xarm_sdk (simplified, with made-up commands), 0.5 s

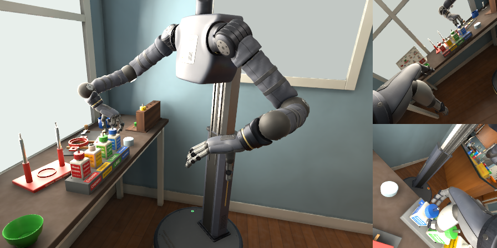R 410 -209 934, 0 1 -100, -87 49 0, 46, tips 15 16 124, 24 77 125, 6 77 125, -10 40 64, -22 40 58. L 291 431 1015, 18 -19 -97, -65 72 -26, 96, tips 15 12 123, 21 -106 124, 4 -106 125, -13 -107 122, -28 -104 102. Base. Camera 667 908 1362, -49 -81 -33, -86 51 4
right.set_servo_cartesian([410.5, -209.2, 933.7, 179.8, 0.5, -119.3])
right.set_gripper_position(406)
right.move_thumb(14.9, 16.2, 124.2)
right.move_index(24.0, 77.1, 125.2)
right.move_middle(6.0, 77.0, 125.2)
right.move_ring(-10.0, 40.4, 64.2)
right.move_little(-21.9, 39.7, 57.6)
left.set_servo_cartesian([291.1, 431.0, 1014.6, -164.8, 0.1, -137.9])
left.set_gripper_position(850)
left.move_thumb(15.0, 12.0, 123.1)
left.move_index(21.1, -105.7, 124.2)
left.move_middle(4.0, -106.2, 125.3)
left.move_ring(-12.5, -106.9, 121.5)
left.move_little(-28.1, -104.4, 102.2)
base.move(0.0, 0.0, 0.0)

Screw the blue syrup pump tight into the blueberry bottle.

right.set_servo_cartesian([410.2, -210.8, 934.0, 179.8, 0.2, -57.4])
right.set_gripper_position(408)
right.move_thumb(14.7, 15.6, 124.2)
right.move_middle(6.0, 77.3, 125.2)
right.move_ring(-10.0, 40.2, 65.9)
right.move_little(-21.3, 38.7, 59.9)
left.set_servo_cartesian([290.7, 431.1, 1014.6, -164.8, 0.0, -137.9])
